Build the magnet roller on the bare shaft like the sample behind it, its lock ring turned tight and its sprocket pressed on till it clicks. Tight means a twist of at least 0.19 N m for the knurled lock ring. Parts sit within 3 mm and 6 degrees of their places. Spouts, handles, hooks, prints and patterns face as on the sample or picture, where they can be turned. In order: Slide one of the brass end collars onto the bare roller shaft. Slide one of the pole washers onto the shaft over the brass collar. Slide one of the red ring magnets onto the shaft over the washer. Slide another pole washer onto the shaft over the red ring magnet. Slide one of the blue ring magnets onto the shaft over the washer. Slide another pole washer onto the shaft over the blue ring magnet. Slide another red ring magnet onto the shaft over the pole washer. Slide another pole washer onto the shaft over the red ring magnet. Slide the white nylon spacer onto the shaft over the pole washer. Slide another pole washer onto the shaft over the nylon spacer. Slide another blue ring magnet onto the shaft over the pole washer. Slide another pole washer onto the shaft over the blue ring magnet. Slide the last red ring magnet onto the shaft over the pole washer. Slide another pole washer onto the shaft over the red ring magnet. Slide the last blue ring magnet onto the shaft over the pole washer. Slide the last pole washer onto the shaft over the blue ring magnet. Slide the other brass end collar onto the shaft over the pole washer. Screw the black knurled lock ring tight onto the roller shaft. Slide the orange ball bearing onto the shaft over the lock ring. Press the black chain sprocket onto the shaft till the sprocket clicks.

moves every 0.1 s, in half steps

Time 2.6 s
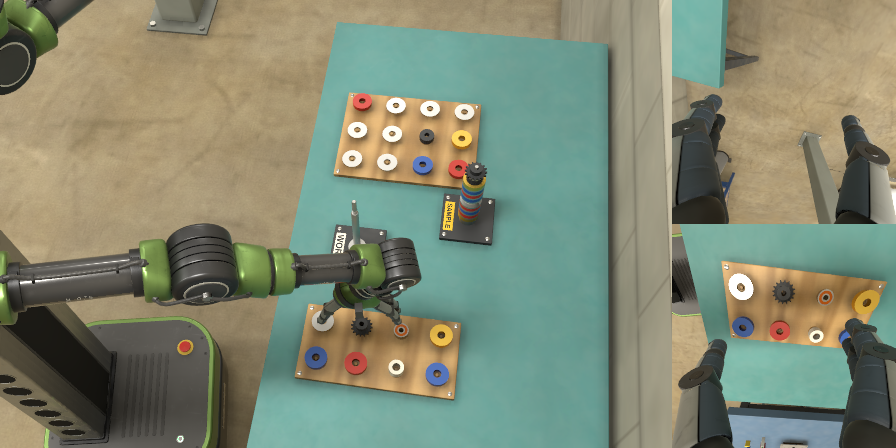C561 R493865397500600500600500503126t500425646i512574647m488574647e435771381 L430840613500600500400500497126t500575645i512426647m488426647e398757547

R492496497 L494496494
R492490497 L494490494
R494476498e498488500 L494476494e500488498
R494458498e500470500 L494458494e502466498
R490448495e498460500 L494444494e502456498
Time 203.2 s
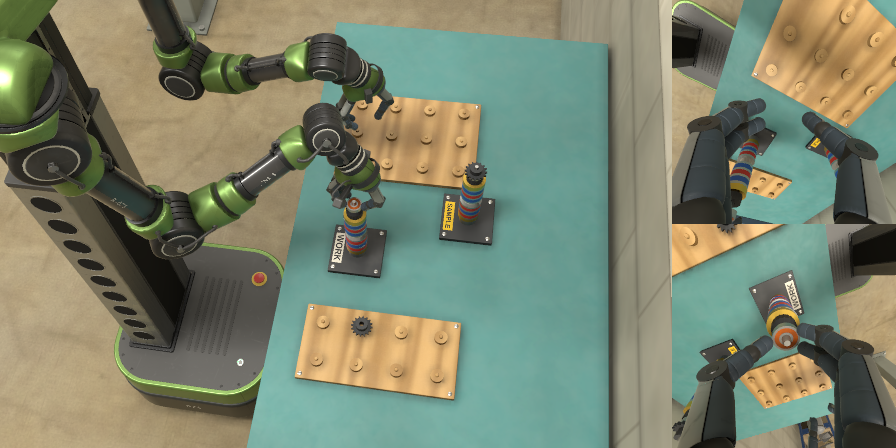C561 R493849453493600505409492541026t500479645i512522646m488522647e406825430 L499854510500600500597500526040t500529646i512472647m488472646e404829528

Rt500498500i500501500
hold
Rt500497501m500501500
hold
R498498498
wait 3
Rt500504500i500497500m500496500
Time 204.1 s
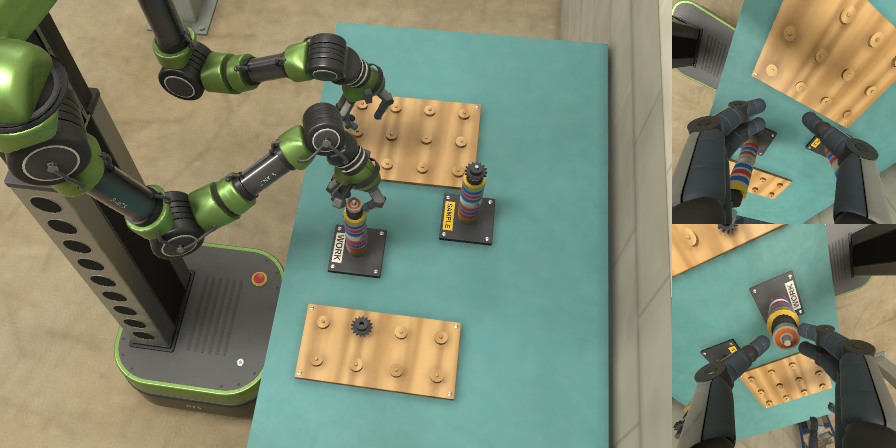C561 R493849453493600505409492541030t500476646i512523646m488523647e406825430 L499854510500600500597500526040t500529646i512472647m488472646e404829528

Rt500505500i500491500m500495500
Rt500505500i500496500m500495500
Rt500505500i500496500m500495500
Rt500505500i500496500m500495500
Rt500506498i500496499m500496499
R498502498
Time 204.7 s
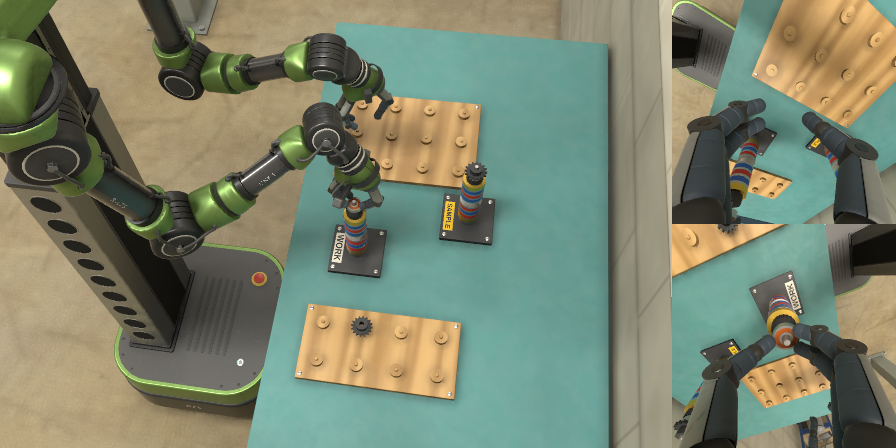C561 R493849453493600505409492541019t500482646i512518647m488518647e406825430 L499854510500600500597500526040t500529646i512472647m488472646e404829528

R498510498t500506497i500494498m500494498
R498518500t500505499
R498526500t500505499
R498534500t500504499
R498538498
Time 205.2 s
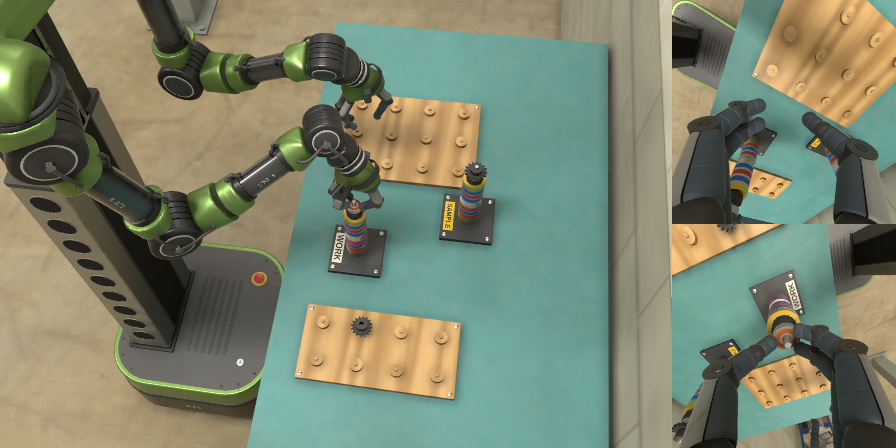C561 R493851453494600505409492541017t500484645i512518647m488518647e406825430 L499854510500600500597499526040t500529646i512472647m488472646e404829528

R498538498
R496532498
R496530500
R496530500i500493499m500494499
hold
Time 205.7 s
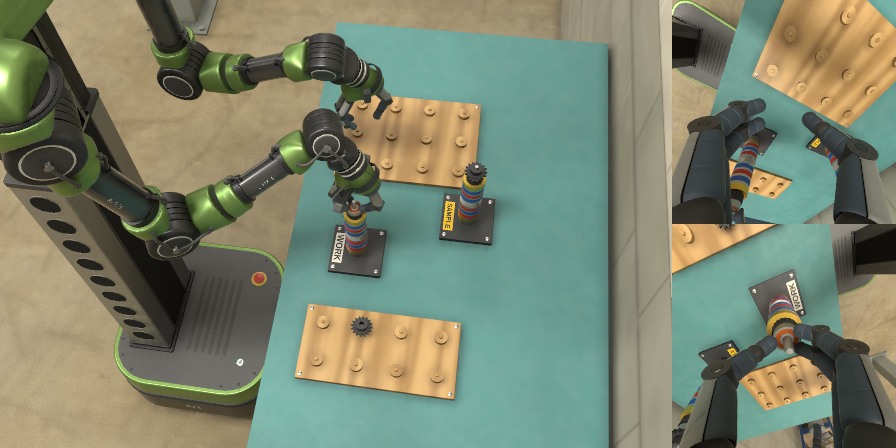C561 R493853453494600505409492541017t500484644i512519646m488519646e405825429 L499854510501600500597499526040t500529646i512472647m488472646e404829528

hold
R496514498t500502500i500496500m500497500
R496500498t500499500i500499500m500499500
R496496498t500498500i500501500m500501500
R496494498t500497500i500503500m500503500
R493476491t500496500i500505500m500504500
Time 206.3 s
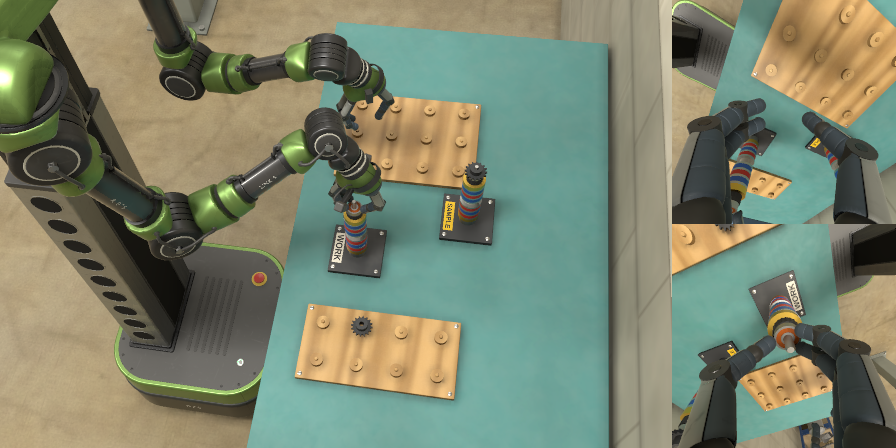C561 R494852453493600505409491541021t500482644i512520646m488520647e406826429 L500855510500600500597500526040t500529646i512472647m488472646e404829528

R488462479t500496500i500505500m500505500
R482470446t500495501i500503500
R480498416498502498500t500496501m500502500
R484534398498504498500t500496501
R488564395496506498500
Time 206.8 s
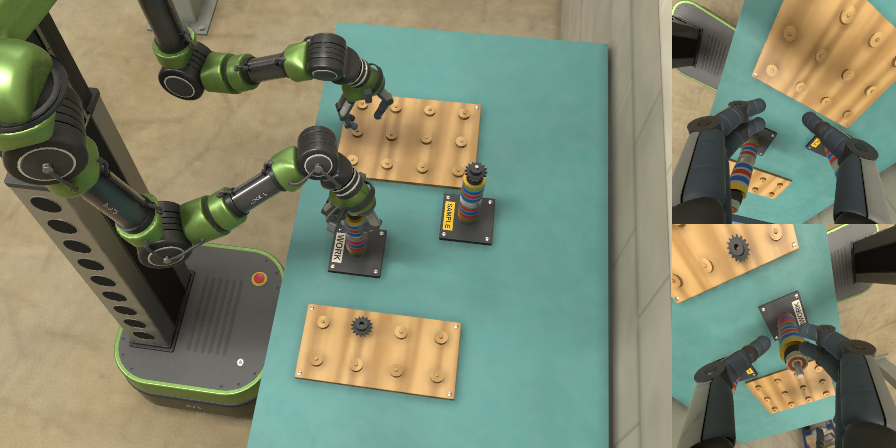C561 R491851439494600505410493543031t500476645i512524646m488524647e401827426 L499854510500600500597500526040t500529646i512472647m488472646e404829528

R494582401496506498500
R499592408496506496500
R503596412
R507600416496504496500
R510598419496506496500t500499500
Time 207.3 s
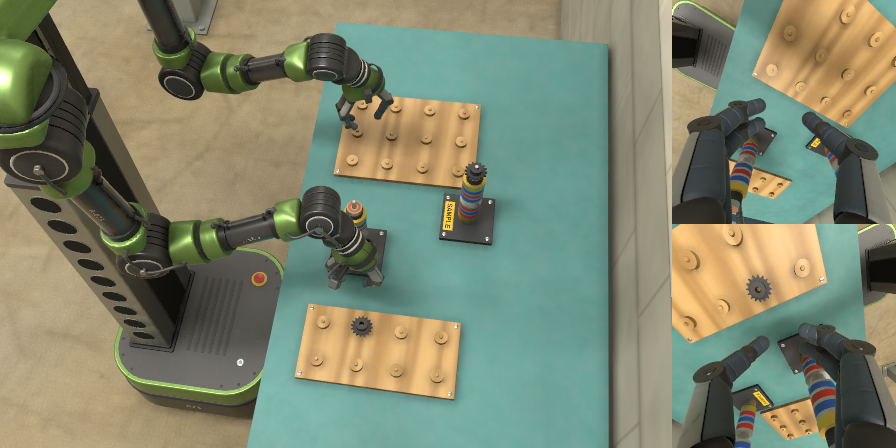C561 R492872419496600503411495546032t500475645i512524646m488524647e393828421 L499854510500600500597500526040t500529646i512472647m488472646e404829528

R510596423496506496500
R511582431
R510566443498504496500
R507538464
R501518484498502498500
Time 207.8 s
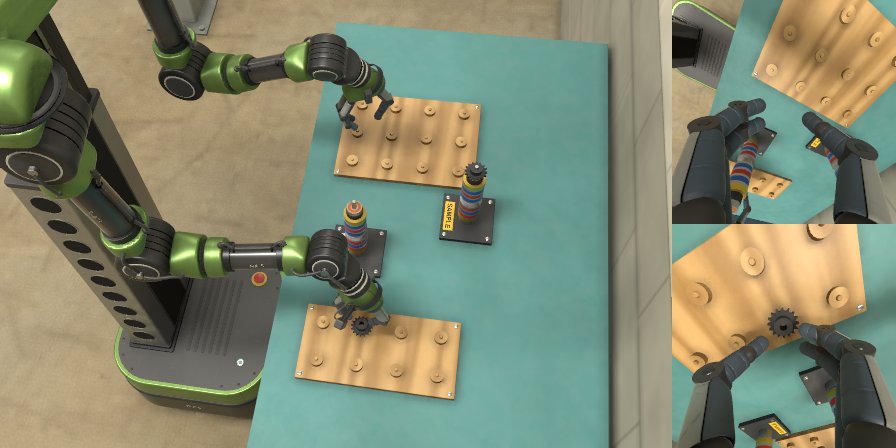C561 R494887406498600502413497549033t500474645i512524646m488524647e394828419 L499854510500600500597500526040t500529646i512472647m488472646e404829528

hold
hold
hold
hold
R498522500t500503500i500498500m500498500
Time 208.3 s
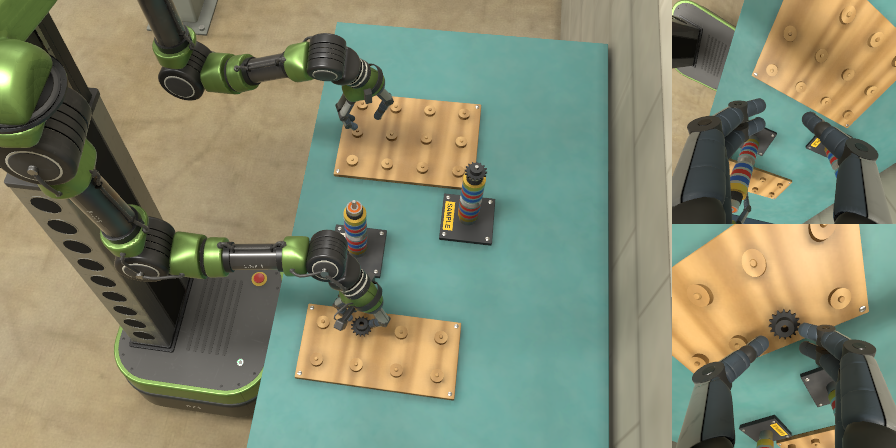C561 R494887406498600501413498549033t500474645i512524646m488524647e393828419 L499854510500600500597500526040t500529646i512472647m488472646e404829528

R498542500t500507499i500495499m500494499
R498550500t500502500i500498500m500498500
R498542500t500508497i500493498m500493498
R498524500t500498501i500501501m500501501
Rt500498501
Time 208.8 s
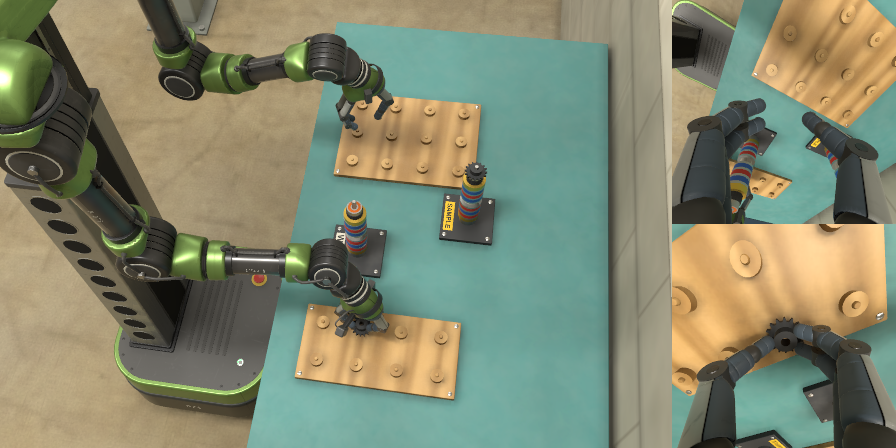C561 R494896406498600501413498549022t500480644i512520646m488519646e394828419 L499854510500600500597500526040t500529646i512472647m488472646e404829528

Ri500503501m500503501
hold
R498500500
Rt500504500i500495500m500495500
Rt500505500
Rt500505500i500495500
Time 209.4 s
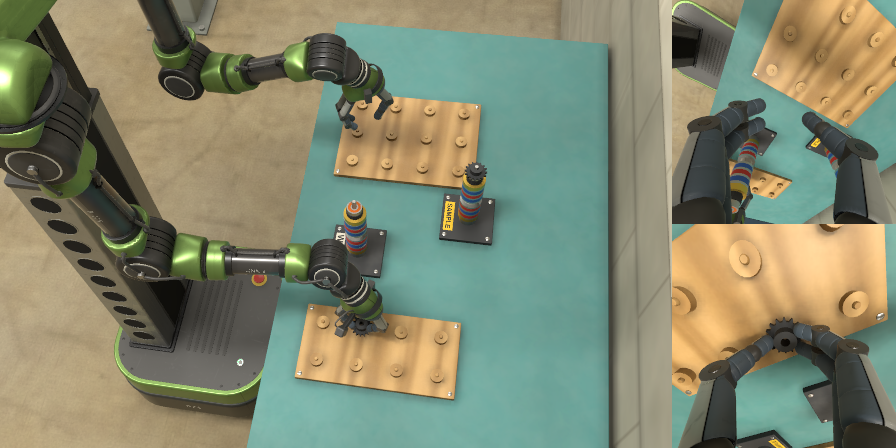C561 R494896406498600501413498549021t500480646i512518647m488519647e394828419 L499854510500600500597500526040t500529646i512472647m488472646e404829528

Rt500505500i500495500m500494500
Rt500499500i500495500m500500499
Rt500502499i500499499m500498499
Rt500513494i500491496m500490496
Rt500525488i500483492m500482493
R498498502t500532483i500476489m500476489
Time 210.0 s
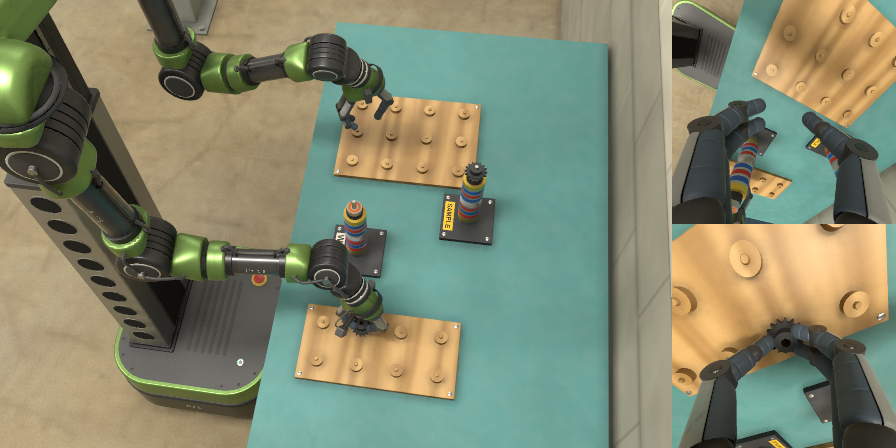C561 R494896406498600501413498549017t500481645i512515646m488516646e394828419 L499854510500600500597500526040t500529646i512472647m488472646e404829528

R498486502
R498472502i500478490
R500452504
R497436508m500478491
R499414518
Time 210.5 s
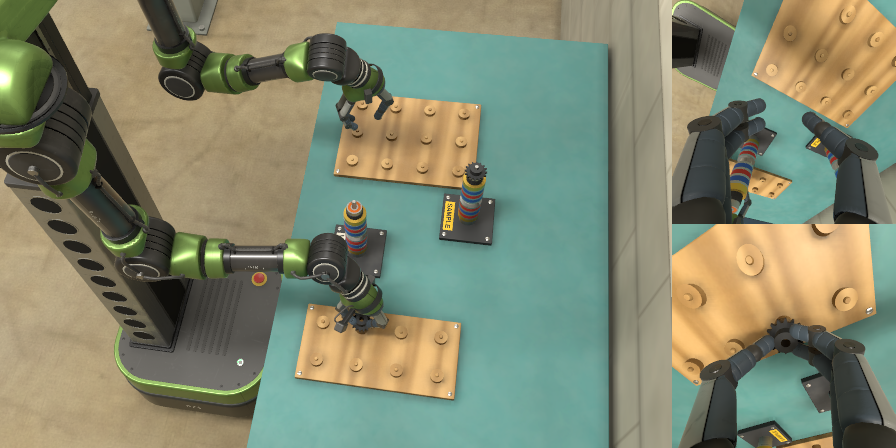C561 R494889406498600501413498549016t500481645i512514645m488515645e393828419 L499854510500600500597500526040t500529646i512472647m488472646e404829528

R498398528
R497388542
R496386554
R497388564
R496392572
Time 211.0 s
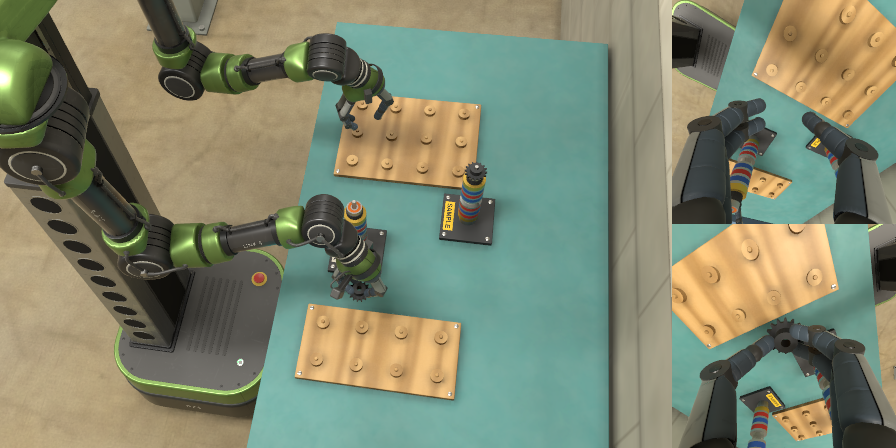C561 R494869414499600501413498549016t500481645i512514645m488515645e395828421 L499854510500600500597500526040t500529646i512472647m488472646e404829528

R498398580
R495404588
R497412596
R494420600
R496436604
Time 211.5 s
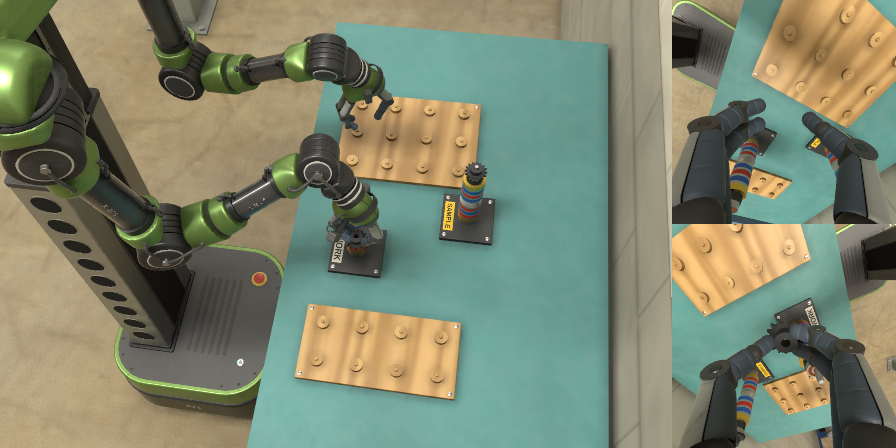C561 R493846435498600501413498549016t500481645i512514645m488515645e403827425 L499854510500600500597500526040t500529646i512472647m488472646e404829528

R494452602
R495472590
R495486570
R497496542
hold
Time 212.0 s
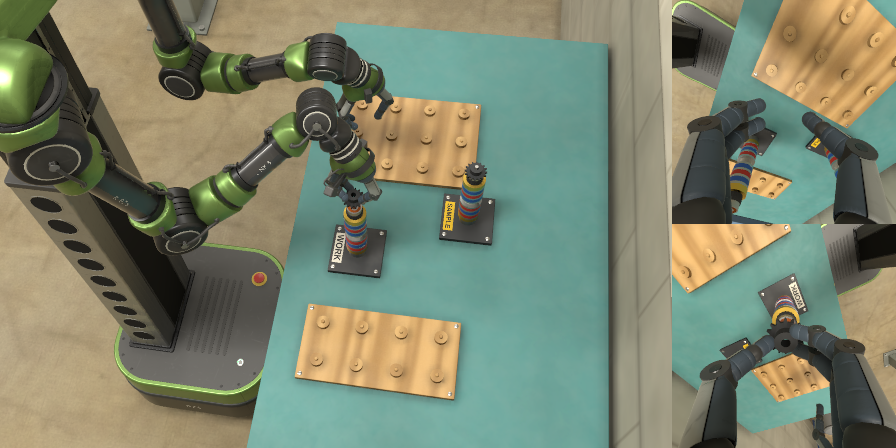C561 R493840453498600501413498549016t500481645i512514645m488515645e408825432 L499854510500600500597500526040t500529646i512472647m488472646e404829528

hold
R498498500
hold
R498500500
R496512500495498492500
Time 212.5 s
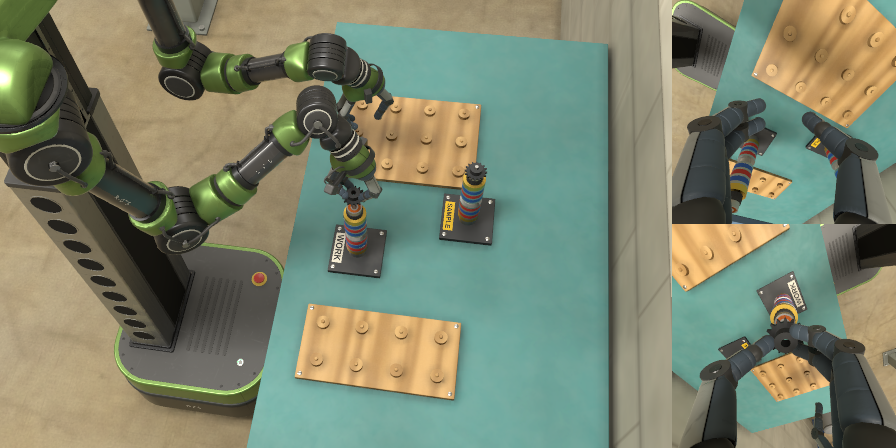C561 R493840453498600501413498549016t500481645i512514645m488515645e408824432 L499854510500600500597500526040t500529646i512472647m488472646e404829528

R494524500489498485500
R494528500491498485500
R496524500
R496522500
R498520500
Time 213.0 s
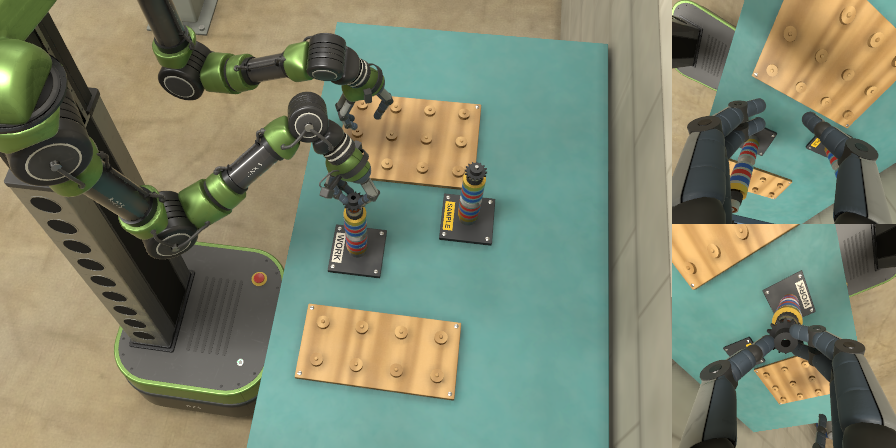C561 R492845453506600497413507548016t500481645i512514645m488515645e403826431 L499854510500600500597500526040t500529646i512472647m488472646e404829528

R498516498
hold
hold
hold
hold
R498506498t500536478i500475488m500475488
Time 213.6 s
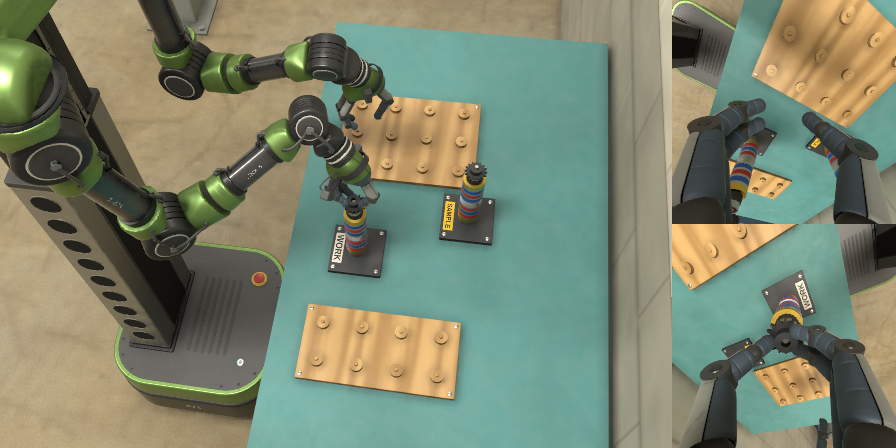C561 R492847453505600497413506548016t500481645i512514645m488515645e402826430 L499854510500600500597500526040t500529646i512472647m488472646e404829528

R498516500t500537477m500474488
R498524498i500474488
R498526498
R498526498t500533480i500473486m500473486
R498532498t500532481
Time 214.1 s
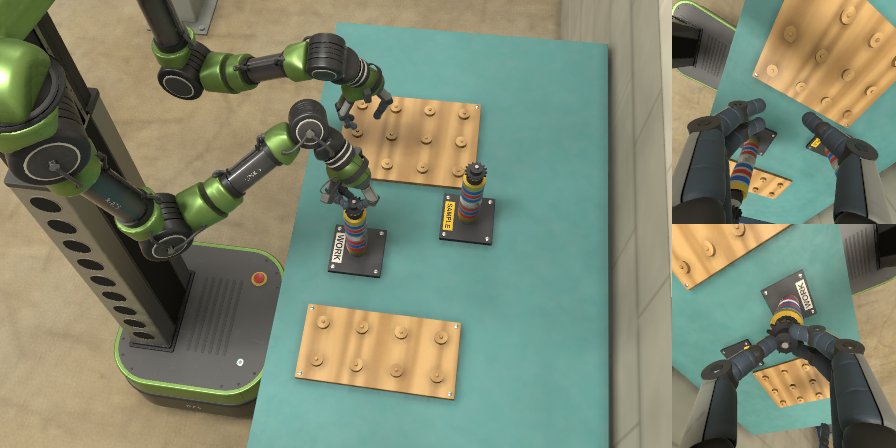C561 R492850453506600497413507548013t500484644i512514645m488515645e401826430 L499854510501600500597499526040t500529646i512472647m488472646e404829528

R498536498t500533480i500474487m500473487
R500536498
hold
hold
R500522498
R500508498
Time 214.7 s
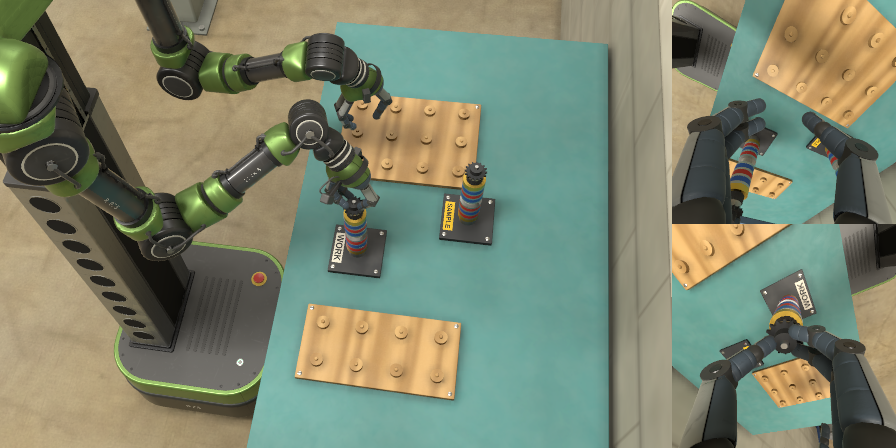C561 R492850454506600497413506548013t500484644i512513644m488514644e401826430 L499854510501600500597499526040t500529646i512472647m488472646e404829528

R500500498
R498494498
hold
hold
hold
R498494500498500498500
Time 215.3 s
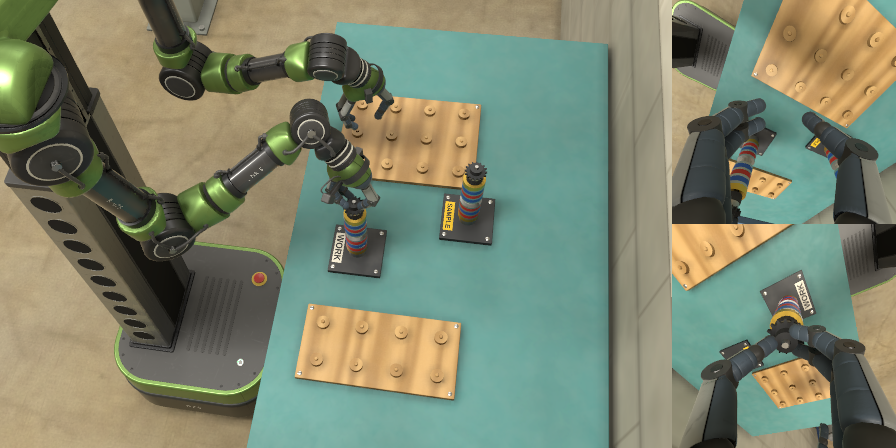C561 R493850453505600497413506548013t500484644i512514645m488515645e401827430 L499854510500600500597500526040t500529646i512472647m488472646e404829528

hold
R498496500t500526487i500479491m500479491
R498498498t500509497i500493498m500492498
Rt500499500i500501500m500501500
Rt500498500i500502500m500502500
R496496498t500497499i500503500m500503500
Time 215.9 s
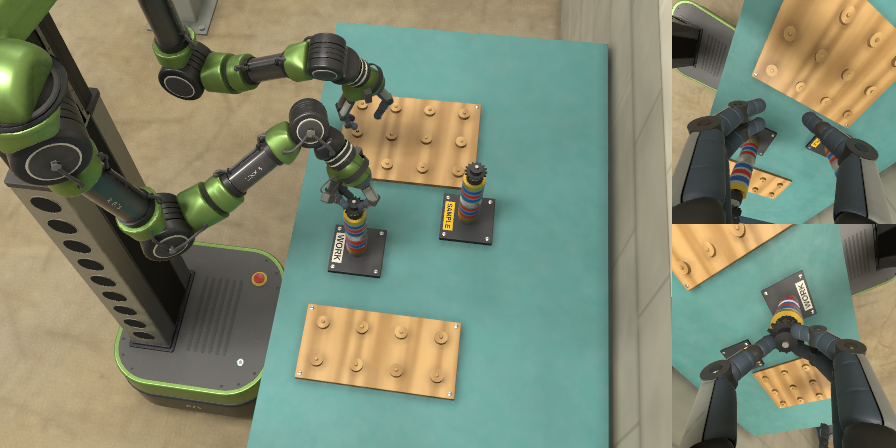C561 R493849453506600497413507548017t500482645i512516646m488517646e401827430 L499854510500600500597500526040t500529646i512472647m488472646e404829528

R494478494t500497500i500504500m500504500
R491460485t500487500i500515500m500514500
R483446461500502500500t500479501i500522500m500525500
R473444436t500473501i500528501m500529500
R465456411500504500500t500475501i500525501m500524501
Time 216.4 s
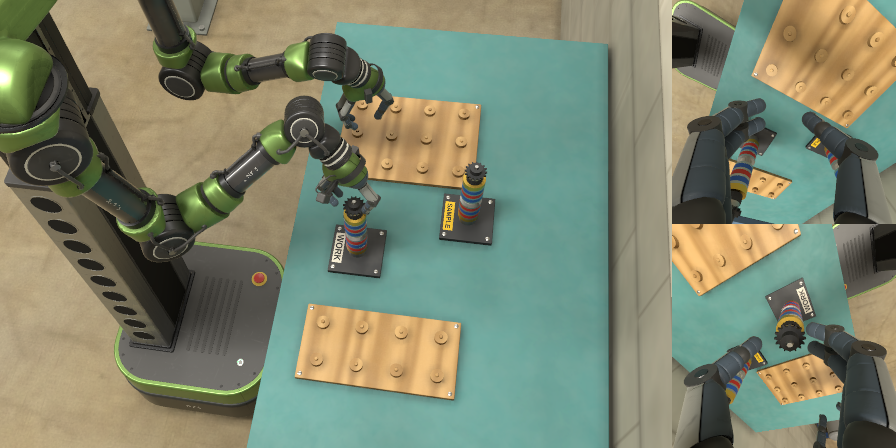C561 R491843449506600496413507549049t500467645i512532646m488534646e401827429 L499854510500600500597500526040t500529646i512472647m488472646e404829528

R464474395500504500500m500514500
R465494385500506500500
R469506381498506500500
R473514382498506500500
R477520384498506500500
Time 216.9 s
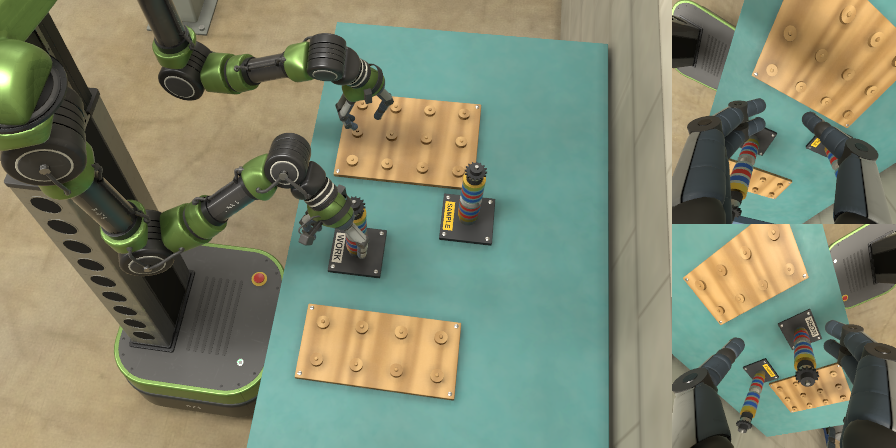C561 R484839426506600496415507552089t500446646i512553647m488552646e392829422 L499854510500600500597500526040t500529646i512472647m488472646e404829528

R479526388500506500500
R482530392500506500500
R485530407
R488526425498504500500
R491516455
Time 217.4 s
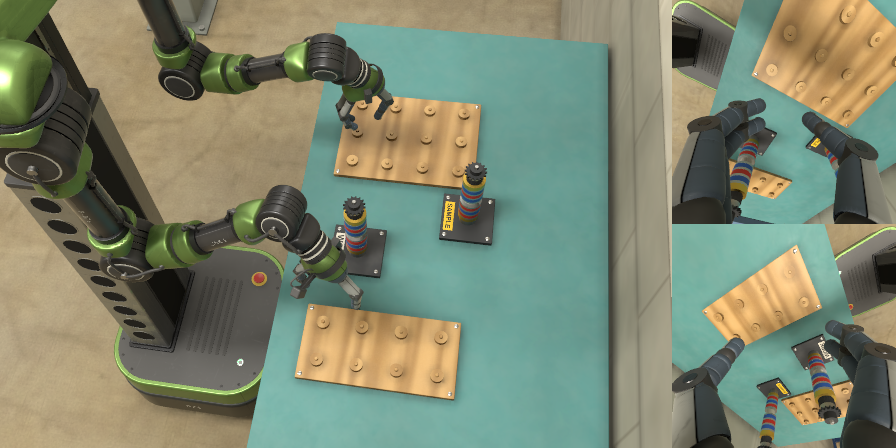C561 R481846401505600497417506555089t500446646i512553647m488553646e386829420 L499854510500600500597500526040t500529646i512472647m488472646e404829528

hold
hold
R498500500
hold
hold
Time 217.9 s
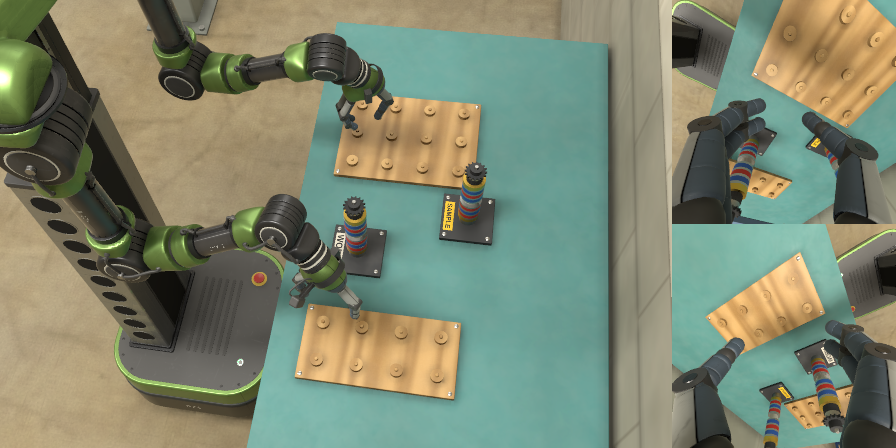C561 R480847399505600496417507556089t500446646i512553647m488553646e385829420 L499854510500600500597500526040t500529646i512472647m488472646e404829528

hold
hold
hold
hold
hold
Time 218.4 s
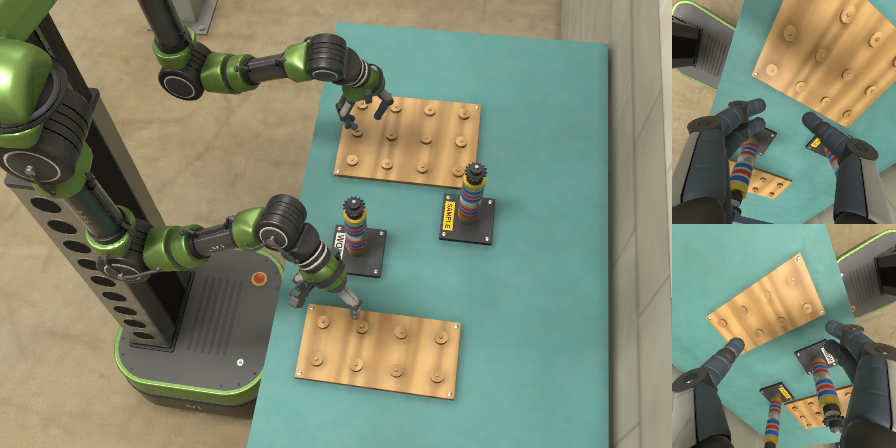C561 R480847398505600496417507556089t500446646i512553647m488553646e385829420 L499854510500600500597500526040t500529646i512472647m488472646e404829528

done
